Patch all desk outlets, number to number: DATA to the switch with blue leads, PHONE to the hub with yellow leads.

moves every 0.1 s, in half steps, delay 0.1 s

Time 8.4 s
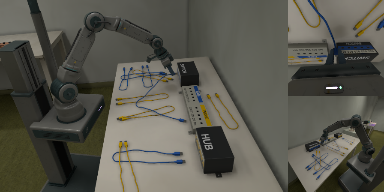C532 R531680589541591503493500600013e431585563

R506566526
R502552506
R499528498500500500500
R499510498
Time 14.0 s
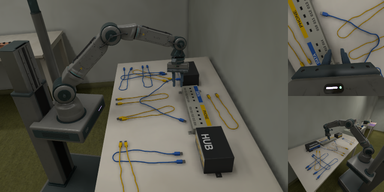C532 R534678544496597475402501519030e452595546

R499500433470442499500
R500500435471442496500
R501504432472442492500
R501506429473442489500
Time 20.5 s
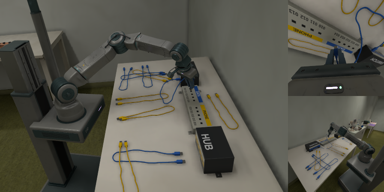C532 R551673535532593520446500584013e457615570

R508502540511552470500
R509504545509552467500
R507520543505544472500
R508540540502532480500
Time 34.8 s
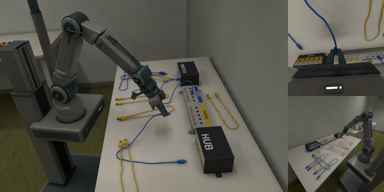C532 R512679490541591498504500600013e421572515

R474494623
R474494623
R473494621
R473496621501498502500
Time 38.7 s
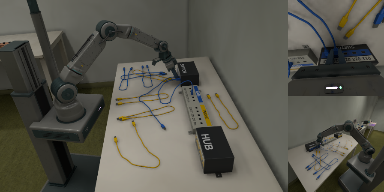C532 R538694602540592501499499600013e445598568

R532500494500500490500
R533500493
R530498493501502492500
hold
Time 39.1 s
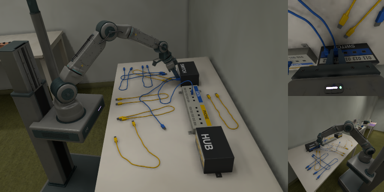C532 R539694602542591501498500600013e445599568

hold
R517498496500500497500
R505498496500500500500
R502498496
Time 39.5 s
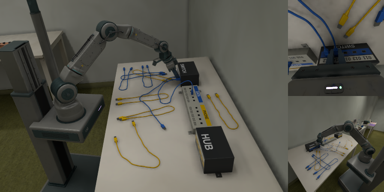C532 R539694602541591501499499600013e445599568

R503498495
R503498495
R505498496
R500500500500500500500 B500500500
hold
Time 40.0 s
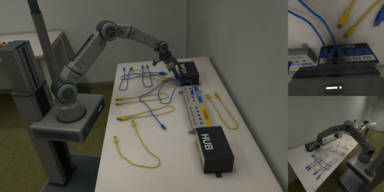C532 R539694602541591502499499600013e445598568

hold
hold
R500500500 B500500500
hold
hold
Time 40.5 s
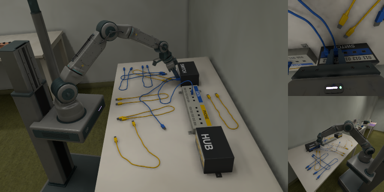C532 R539694602541591502499499600013e445598568

hold
R502500499500500500510
hold
hold
hold
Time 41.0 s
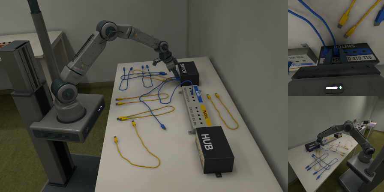C532 R540694602541591502499499600023e445598568

hold
R490480498
R477450498
R467420486500496503500
R465406467498486510507
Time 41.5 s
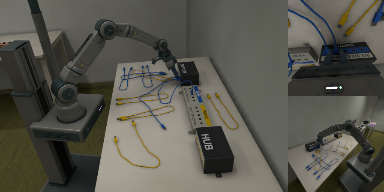C532 R538689602541591502498499600023e442595567

R468422436497472518500
R471456405495458528500
R476486390491450533500
R476500390490446535500
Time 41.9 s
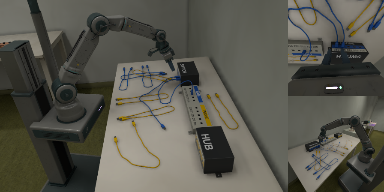C532 R530673590529595506479500598030e438585552

R477506397486446533500
R479508400481448531500
R481508404479448528500
R479508406478448526500
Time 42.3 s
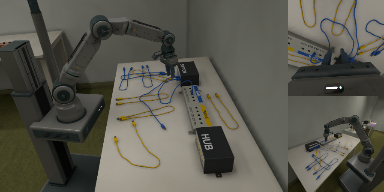C532 R526674567504600502443500582030e444586539

R479506409474448525500
R480506410471448521500
R481506412470446517500
R479506409469446516500
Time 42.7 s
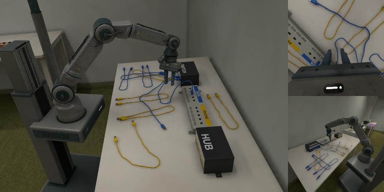C532 R521675547489598483415500553030e447588536

R480506407468448511500
R480506407467448507500
R479506406467448504500
R479506403466448502500
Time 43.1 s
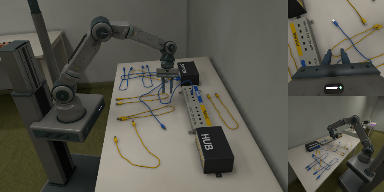C532 R517677527494590456401501516030e444585534

R478514399465448498500
R477526394466448494500
R479540406471454493500
R483552426478462492500
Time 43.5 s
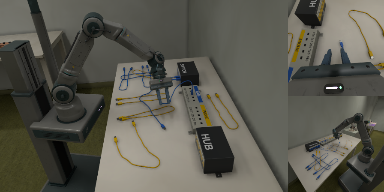C532 R512681505516576437403501476030e436579533

R489554452485474494500
R491546471493486498500
R497530484
hold
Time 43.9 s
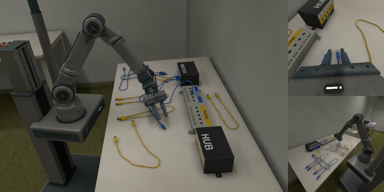C532 R510691493532567433410500457030e438581534

hold
hold
hold
R497524500500502500500
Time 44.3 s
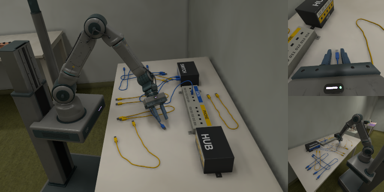C532 R509693492532567433410500457030e439581534

R496544501500504500500
R498544501
R500530500
R499518498
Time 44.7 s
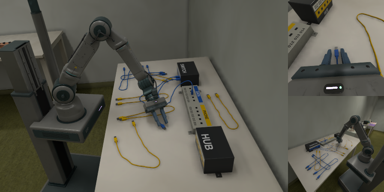C532 R509700492531567433409500458030e444585535

R500510500
R500506500
R500502500500500500470
hold
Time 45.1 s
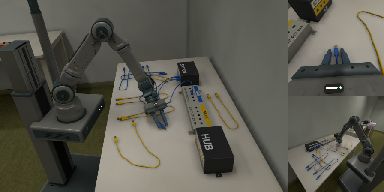C532 R509702492531567432409500458030e446587535

hold
hold
R501496502502502499500
R508468506503506500500
R515436511508512504500
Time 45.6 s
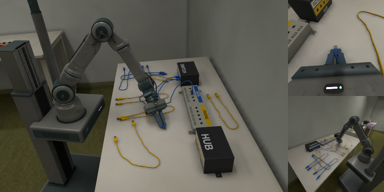C532 R509702492531567433409500459013e446587535

R524420519519526507500e468472464
R533422527530542509500
R541434534538550508500
R546444540541550505500
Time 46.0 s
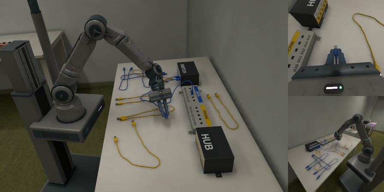C532 R514687496515577438403501477013e440582529

R546458540541548502500
R546466540540548498500
R546472537540550492500
R545476535539550488500
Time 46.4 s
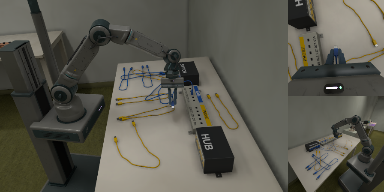C532 R524677505495592462401500514013e446587523

R544480534538550487500
R544480534536550483500
R541482534535550479500
R538480533532548476500
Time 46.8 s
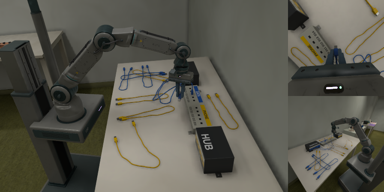C532 R534672513495600492413500550013e451592518

R537480532530548473500
R538482533527550470500
R538482536526550468500
R538482539522548467500
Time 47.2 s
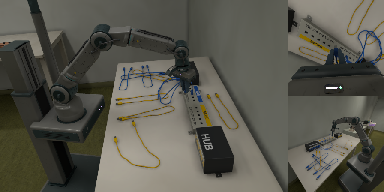C532 R542668520516598512437500578013e447589515

R537490542517548465500
R537504545515548462500
R533528540511548460500
R527550532508548462500
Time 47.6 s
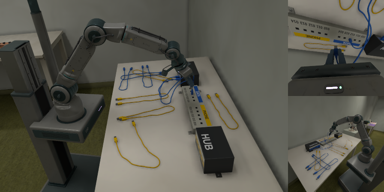C532 R550666529545588514470500595013e441583520

R516570523504536471500
R506578511502522480500
R501568502501512489500
R500548500
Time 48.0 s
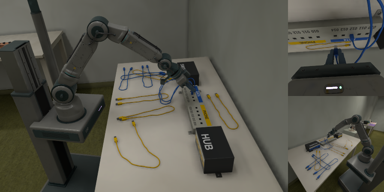C532 R554680534565576502497499600013e443584531

R498526501
hold
hold
hold
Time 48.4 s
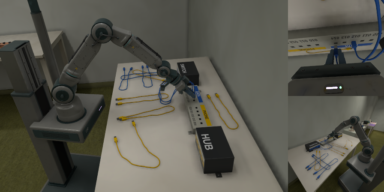C532 R554686534567574501499499600013e446587532

hold
R501504502497500500500
R501508502493500498500
R500514503
R498516501
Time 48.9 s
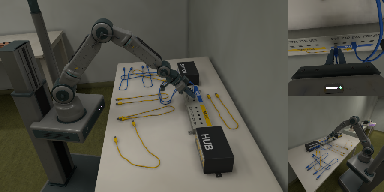C532 R554687534567574499499502600013e446587534

R502522499
R502526499500500503500
R502522499
hold
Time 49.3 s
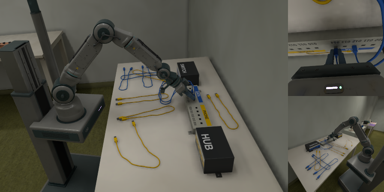C532 R554691534568574499499502600013e448589535

hold
R500524500499500506500
R500532500501500507500
R500538500
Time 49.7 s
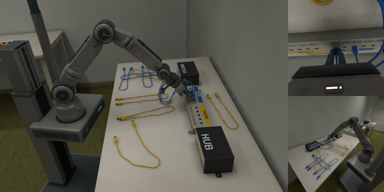C532 R554691534568574499499503600013e448589535

R500544500500500510500
R500542500
R500548500499500511500
hold
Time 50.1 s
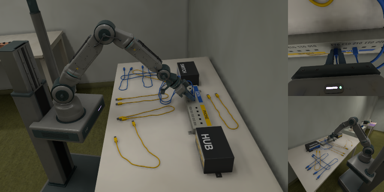C532 R554692534568574499499502600013e449590535

R500544500
R500524500501500507500
R500506500500500503500
R500502500
